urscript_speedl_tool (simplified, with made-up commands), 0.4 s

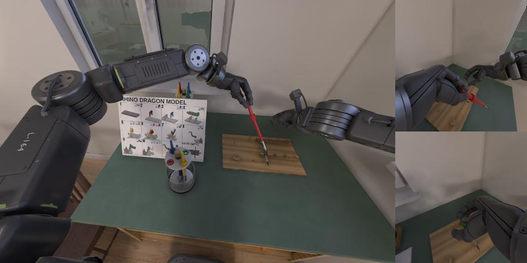R 271 316 387, -47 71 52, 80 9 60, 26, tips 12 20 104, 20 58 105, 5 58 105, -9 34 55, -19 33 49. L 154 239 373, 49 70 -52, -73 1 -68, 1, tips 13 -31 104, 20 -43 106, 5 -45 105, -8 -34 52, -18 -34 47. Base. Camera 1398, 0 69 72, 100 0 0

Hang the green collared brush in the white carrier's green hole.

right: speedl(in_tool([-0.070, 0.113, 0.123, -0.24, -0.30, 0.55]), a=5)
right: rq_move(174)
right: set_thumb([0.000, 0.000, 0.000])
right: set_index([0.000, 0.000, 0.000])
right: set_middle([0.000, 0.000, 0.000])
right: set_ring([0.000, 0.000, 0.000])
right: set_little([0.002, 0.000, 0.003])
left: speedl(in_tool([0.042, 0.197, -0.127, -0.06, -0.63, 0.16]), a=5)
left: rq_move(255)
left: set_thumb([0.000, 0.000, 0.000])
left: set_index([0.000, 0.000, 0.000])
left: set_middle([0.000, 0.000, 0.000])
left: set_ring([0.000, 0.000, 0.000])
left: set_little([0.000, 0.000, 0.000])
set_base([0.000, 0.000, 0.000])
